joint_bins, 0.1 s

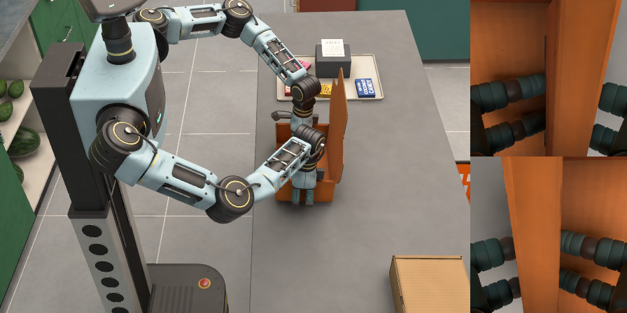R joints 54 8 -71 68 55 -92 -34, 478 -24 870, -8 -5 -100, 1 100 -5, 4, tips 19 -9 109, 19 10 109, -19 11 109, -19 -9 109. L joints 77 40 -105 85 83 -71 -43, 482 216 869, -7 4 -100, 1 100 4, 4, tips 19 13 108, 19 -7 109, -19 -7 109, -19 13 109. Torso joints 785. Base. Camera 405 -1112 2070, -7 73 -68, 100 4 -5

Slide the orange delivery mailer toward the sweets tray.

129 124 128 121 127 130 126 0 128 126 130 128 131 130 128 131 131 128 126 130 127 129 128 125 129 129 125 0 128 130 130 128 125 131 128 125 131 128 131 130 128 128 128 128
